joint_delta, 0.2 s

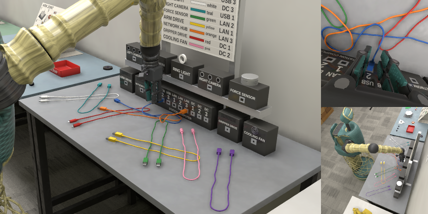R joints 120 12 33 91 -56 -44 56, 823 -60 65, 10 -1 -100, 9 100 0, 26. Torso joints 643. Camera -379 -1265 751, 66 64 -39, 70 -71 1

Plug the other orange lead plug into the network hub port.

R517518513540479501432500
